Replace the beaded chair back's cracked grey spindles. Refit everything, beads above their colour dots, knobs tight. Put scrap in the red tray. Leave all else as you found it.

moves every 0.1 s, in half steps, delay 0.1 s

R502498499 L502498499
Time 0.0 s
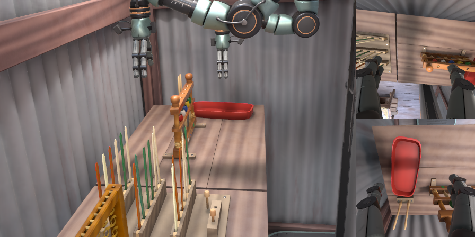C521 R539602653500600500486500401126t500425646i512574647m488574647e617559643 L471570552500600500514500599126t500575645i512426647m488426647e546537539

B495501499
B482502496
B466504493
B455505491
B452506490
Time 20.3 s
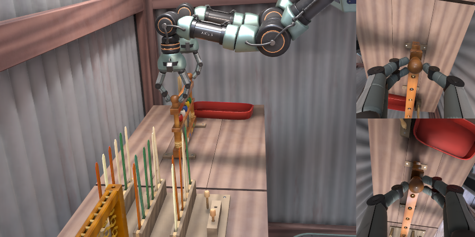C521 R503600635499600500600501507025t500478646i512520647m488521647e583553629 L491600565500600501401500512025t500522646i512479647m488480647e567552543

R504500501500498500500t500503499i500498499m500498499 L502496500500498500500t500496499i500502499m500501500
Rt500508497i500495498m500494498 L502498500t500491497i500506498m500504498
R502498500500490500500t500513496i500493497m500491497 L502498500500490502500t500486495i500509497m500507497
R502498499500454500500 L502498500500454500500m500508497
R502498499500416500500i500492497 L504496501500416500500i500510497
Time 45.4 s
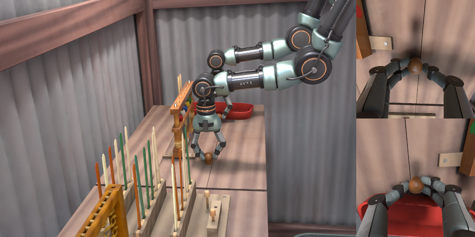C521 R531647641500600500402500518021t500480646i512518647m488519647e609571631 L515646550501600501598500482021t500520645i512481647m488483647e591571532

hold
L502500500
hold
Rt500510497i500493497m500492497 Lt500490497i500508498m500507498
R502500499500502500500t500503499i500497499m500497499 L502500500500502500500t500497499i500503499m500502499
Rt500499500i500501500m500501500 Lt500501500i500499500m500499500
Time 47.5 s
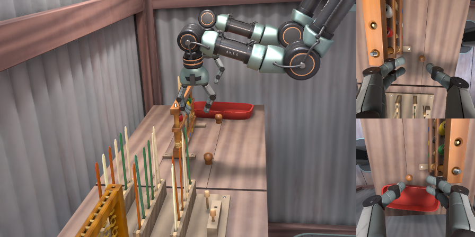C521 R520603638496598482402499518041t500471646i512528646m488529647e599566636 L506603557504598519598500482041t500529646i512471647m488471647e579565531

R441458496494500501500 L447460524506500499500
R440476494496500501500 L446476526
R446490493 L451490523
R462496495 L467496517502500500500
R480496497 L481496510
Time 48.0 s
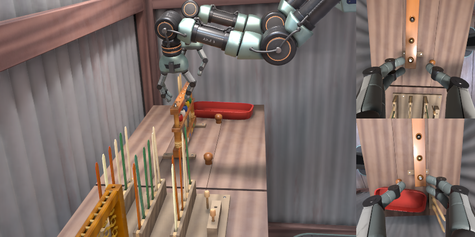C521 R505598637496598479402500518041t500471646i512528646m488529647e585556638 L492598563505598522598499482041t500529646i512471647m488471647e567555534

R494498499 L493498504
hold
hold
hold
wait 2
R502498500
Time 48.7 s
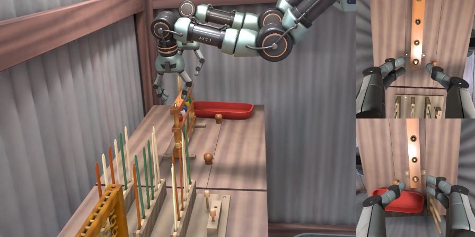C521 R504598636496598479402499518041t500471646i512528646m488529647e585555638 L491598564504597522598500482041t500529646i512471647m488471647e565554534

R500498500
hold
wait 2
R504504499 L502504499
R504512499 L502512499
R502524499499500498500 L504524499498498500500
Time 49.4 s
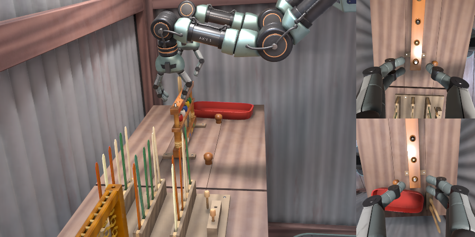C521 R504599636496598479402499518041t500471646i512528646m488529647e585555638 L491599564504597522598500482041t500529646i512471647m488471647e566554534

R502532499 L504532499
R502532499 L502534499
R504528499500500498500 L502528499500500498500
R502518499 L502518499
R502510499 L502510499
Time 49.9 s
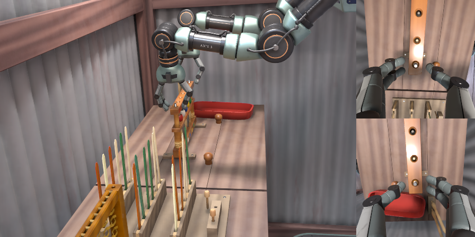C521 R504606636498598478402502518041t500471646i512528646m488529647e585555638 L491606564505598521599498483041t500529646i512471647m488471647e566555534

hold
hold
hold
hold
Rt500505500i500496500m500495500 Lt500495500i500505500m500504500
Rt500506500i500495500 Lt500494500i500506500m500505500
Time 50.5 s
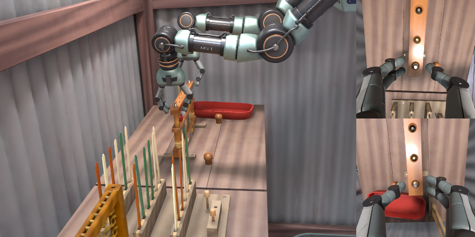C521 R504608636498598478402502518041t500471646i512528646m488529647e585555638 L491608564505598521599498483041t500529646i512471647m488472647e566555533

Rt500506500m500494500 Li500506500m500505500
Rt500506500i500495500m500494500 Lt500494500i500506500m500505500
Rt500506500i500495500m500494500 Lt500494500i500506500m500505500
Rt500501500i500495500m500494500 Lt500494500i500506500m500505500
Rt500500499i500495500m500499499 Lt500498499i500502499m500501499
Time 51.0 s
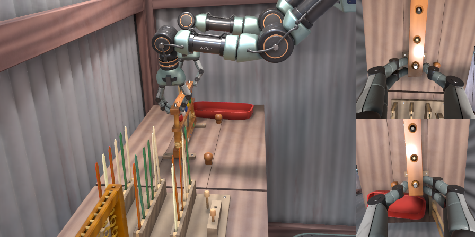C521 R504608636498598478402502518026t500478646i512521647m488521647e585555638 L491608564505598521599498483025t500521646i512479648m488478647e566555533

Rt500511496i500494498m500493497 Lt500490496i500509497m500507498
Rt500520492i500489496m500487495 Lt500481492i500515494m500514495
Rt500527488i500484493m500482493 Lt500476489i500519492m500518493
Rt500525489i500483493 L502496499
R502492500m500481493 L502492499i500520493m500518494
R502486500 L502486499500500502500
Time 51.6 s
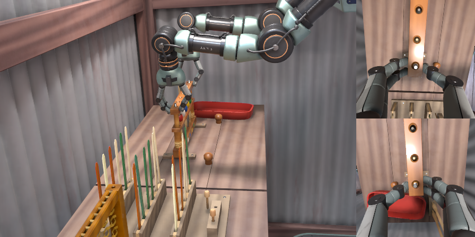C521 R504608636498598478402502518022t500481645i512520646m488520646e585555638 L491608564506598521599498483022t500519645i512480647m488480646e566555533

R502480500500500502500 L502480499
R504478501 L502478499499500504500
R504482501501500502500 L502480499
R502486500 L504484499
R502490500 L502486499
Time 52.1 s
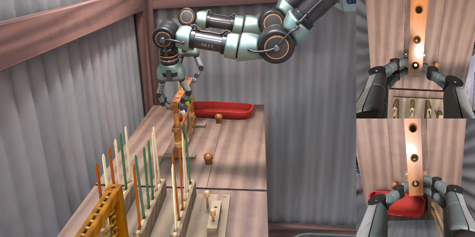C521 R504604636497598479402500517022t500481645i512520646m488520646e585555638 L491604564503598521599500483022t500519645i512480647m488480646e567555534

R502492500
L502496499
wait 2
R504492501t500520491i500485494m500483494 L502492499t500480491i500517493m500516494
R504486501t500518493i500486495m500485495 L502486499t500482493i500516494m500514495
R504480501t500517494i500488496m500486496 L504478499t500483494i500515495m500513496
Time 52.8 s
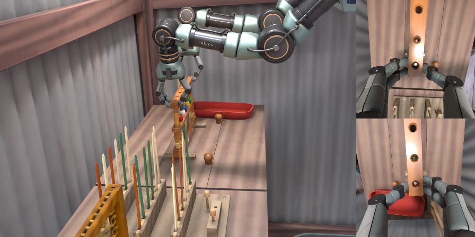C521 R504602636496598479402500517023t500481645i512520646m488520646e585555638 L491602564504598521599500483023t500519645i512480647m488480646e566555534

R506474499t500516494m500487496 L507474498t500484494i500514495m500512496
R517472498t500515494i500489496m500488496 L517472496t500485494i500513495m500511496
R530476495 L530476495i500512496
R545490492t500515495i500490497 L543492492t500486495
R558506489t500514495 L556508489m500510497
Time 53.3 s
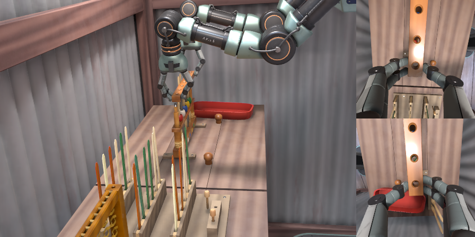C521 R508597636496598479402500518023t500480645i512520646m488520647e589559637 L495597563503598521599500483023t500520645i512480647m488480646e571559534

R567530487m500489497 L565530487
R569548488 L567546487
R569566488 L567564487t500487495
R564574489 L562574488500502500500
R561578488 L561580488
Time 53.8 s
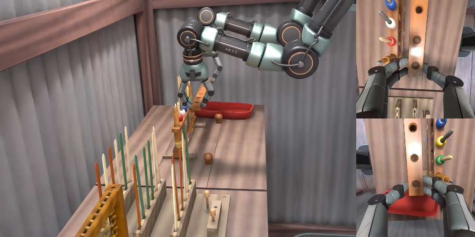C521 R525609632496598479402500518023t500480646i512520646m488520647e606570632 L512609560503598521599500483023t500520645i512480647m488480647e588570532

R561580488 L561580488i500511496
R558578489 L558578489
R560578490 L560578490
R556574491 L556576491
R551570492 L549572491
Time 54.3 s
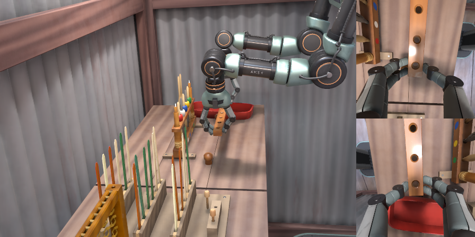C521 R541631629496598479402500518023t500480646i512520646m488520647e623576629 L528631557504598521598500482023t500520645i512480647m488480647e605576530

R541560493 L539560493
R530552495 L530552493
R517540496 L517540496
R509530498 L511530498
R504522499 L504520499
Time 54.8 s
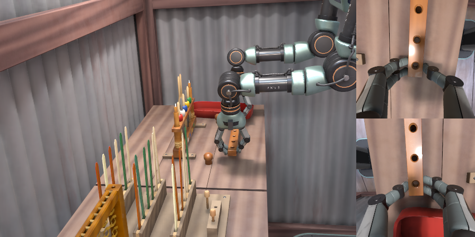C521 R549646628496598479402500518023t500480646i512520646m488520647e629577628 L536646556504598521598500482023t500520645i512480647m488480647e611577528

R502514499 L502516499
R502508499 L502508499
R502504499 L502504499
hold
R502500500
